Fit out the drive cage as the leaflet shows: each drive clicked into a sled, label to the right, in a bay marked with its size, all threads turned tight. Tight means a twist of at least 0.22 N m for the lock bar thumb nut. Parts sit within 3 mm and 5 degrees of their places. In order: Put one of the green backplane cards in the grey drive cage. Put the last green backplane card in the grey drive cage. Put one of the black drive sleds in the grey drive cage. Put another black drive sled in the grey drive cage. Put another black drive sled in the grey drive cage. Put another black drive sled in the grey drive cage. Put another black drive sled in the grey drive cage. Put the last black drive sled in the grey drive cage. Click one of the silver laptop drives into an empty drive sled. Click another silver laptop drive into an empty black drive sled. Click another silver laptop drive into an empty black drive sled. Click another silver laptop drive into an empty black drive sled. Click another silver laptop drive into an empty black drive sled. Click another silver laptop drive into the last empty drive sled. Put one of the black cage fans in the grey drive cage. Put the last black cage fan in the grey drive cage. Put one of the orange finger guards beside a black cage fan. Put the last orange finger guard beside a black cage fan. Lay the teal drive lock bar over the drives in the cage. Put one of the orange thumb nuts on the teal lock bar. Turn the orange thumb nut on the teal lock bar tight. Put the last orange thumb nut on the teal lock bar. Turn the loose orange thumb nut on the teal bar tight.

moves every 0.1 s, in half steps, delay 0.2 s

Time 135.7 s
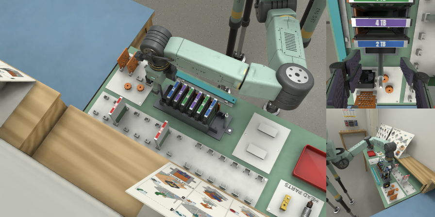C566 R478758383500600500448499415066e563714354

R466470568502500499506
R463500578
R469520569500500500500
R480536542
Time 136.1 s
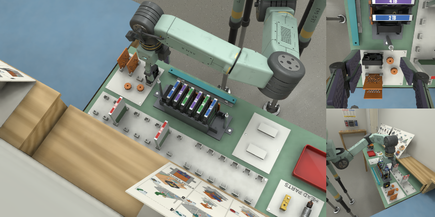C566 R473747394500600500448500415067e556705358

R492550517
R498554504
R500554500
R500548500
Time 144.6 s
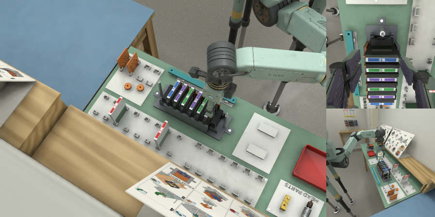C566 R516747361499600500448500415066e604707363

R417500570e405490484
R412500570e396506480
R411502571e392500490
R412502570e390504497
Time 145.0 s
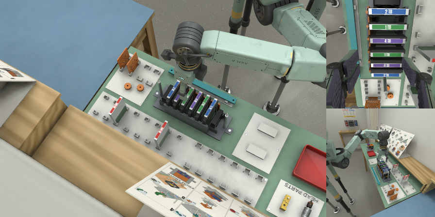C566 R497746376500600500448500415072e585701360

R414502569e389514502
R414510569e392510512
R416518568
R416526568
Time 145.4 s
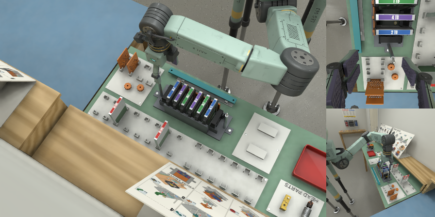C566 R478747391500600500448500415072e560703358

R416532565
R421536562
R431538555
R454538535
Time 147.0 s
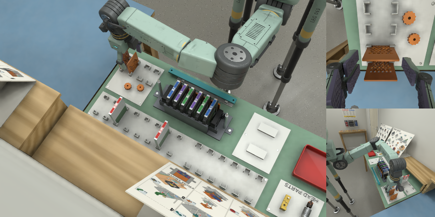C566 R448767415500600500448500415072e526709368

R500500500500500500460
R500500500500500500460
R500500500500500500460
R500500500500500500460
R500500500500500500460
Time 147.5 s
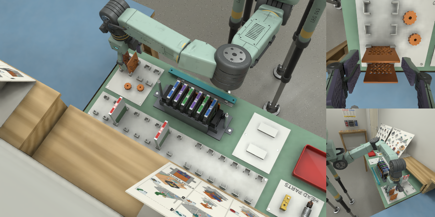C566 R448767415499600500448500415068e526709368

R500500500500500500490
R500500500500500500490
R500500500500500500490
hold
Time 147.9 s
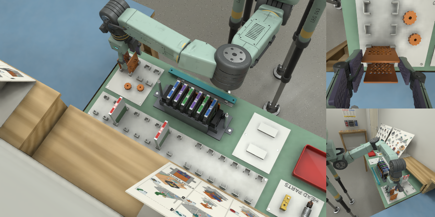C566 R448767415499600500448500415059e526709368

hold
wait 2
R500486500
R502470499
R502454496
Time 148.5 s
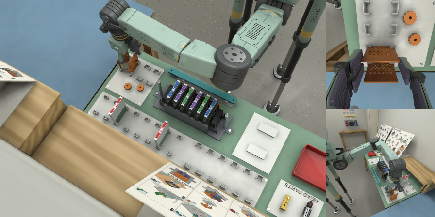C566 R448767415500600500448500415059e526709368

R508444490
R526434471
R543428452
R553424443
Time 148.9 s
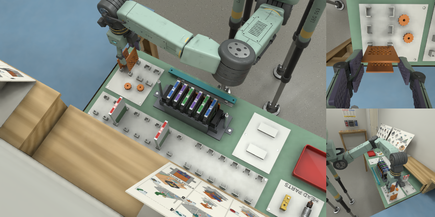C566 R450756413499600500448500415059e527705368

R556426439501500497500
R557426438
R556428439
R554444440
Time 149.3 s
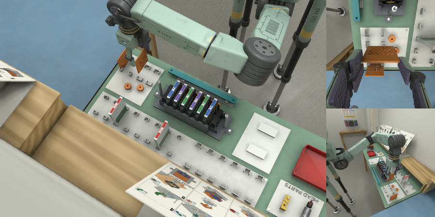C566 R461739400499600500448500415059e541699365

R554466440
R543506452
R530538466
R516552480
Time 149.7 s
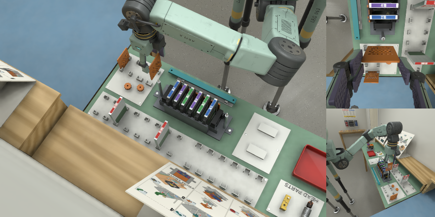C566 R473729388499600500448500415059e554696362

R506554494
R500554500
R500554500
R500554500
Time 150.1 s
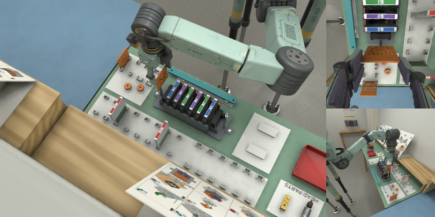C566 R476741384500600500448500415059e560702359

R500552500
R500546500
R500538500
R500522500
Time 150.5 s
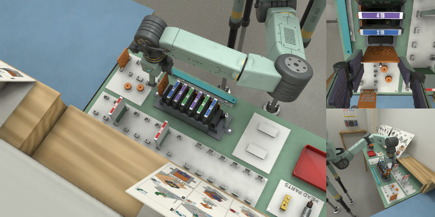C566 R476752384500600500448500415059e561707356

R500506500
hold
hold
R500506500
R502516499
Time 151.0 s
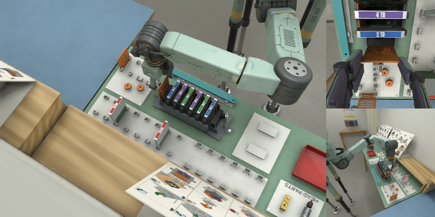C566 R476756384500600500448500415059e561709356

R503522501
R501526502
R500530500
R500532500
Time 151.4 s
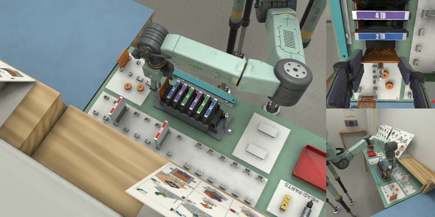C566 R476760384500600500448500415059e561710355

R500526500500500500500
R501520502
R500510500
R500504500
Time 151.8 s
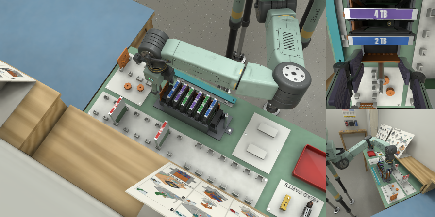C566 R476766384500600500448500415059e561713354

hold
hold
R500504500500500500510
R500504500500500500507
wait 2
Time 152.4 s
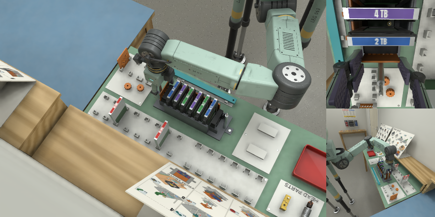C566 R476766384500600500448500415059e561713354

hold
hold
hold
R500484500
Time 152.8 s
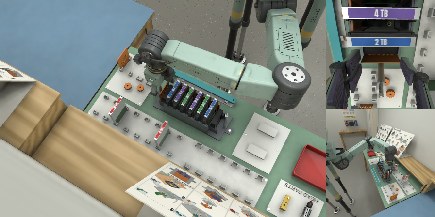C566 R476767384500600500448500415066e561714354

R500466500
R500440500
R498422501
R491426508
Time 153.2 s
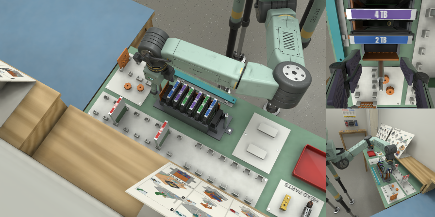C566 R476763384500600500448500415066e561712354

R480442520500500500506
R458474542
R438500563
R428518572
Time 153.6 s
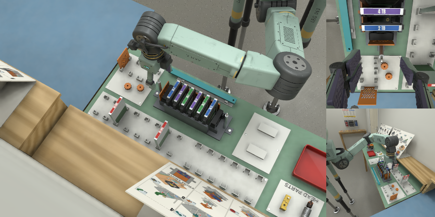C566 R474748386499600500448500415067e558705358

R427524575
R429528574
R429528574
R431530570
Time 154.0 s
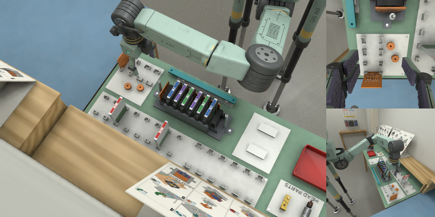C566 R460750401500600500448500415072e541703363

R439530560
R461532538
R482532517501500502500
R494520506
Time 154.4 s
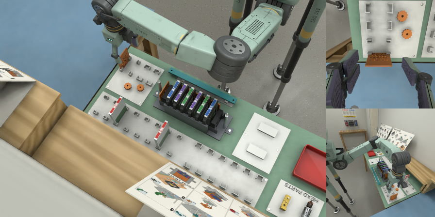C566 R445756416501600500448500415072e523705372

hold
hold
hold
R501514497
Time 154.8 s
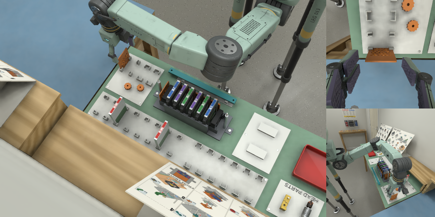C566 R442761418500600500448500415072e520707372

R499526498
R500532500
R500528500
R502516499
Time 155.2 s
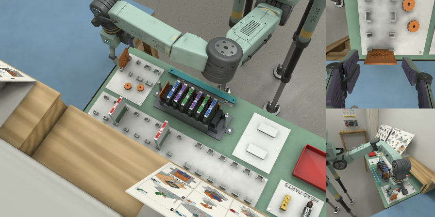C566 R442763418500600500448500415072e520708372

R500506500
hold
R500500500500500500460
R500500500500500500460
